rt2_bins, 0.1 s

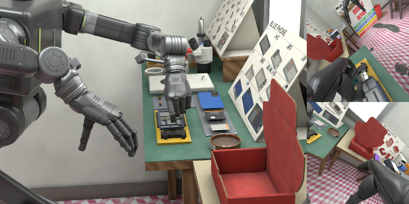R 375 -391 868, 0 0 -100, 100 0 0, 96, tips 15 -12 123, 21 106 124, 4 106 125, -13 107 122, -28 104 102. L 481 -48 792, 1 0 -100, -17 99 0, 20, tips 17 -22 107, 17 -69 108, 6 -45 63, -10 -42 56, -22 -42 51. Base. Camera 649 -1332 1329, -16 92 -35, 99 15 -5

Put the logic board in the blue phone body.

0 128 128 128 128 128 128 0 128 128 128 128 128 128 128 128 128 128 128 128 128 128 128 125 145 128 128 128 129 243 128 128 128 128 128 128 128 128 128 128 128 128 128 128 128 128 128 128
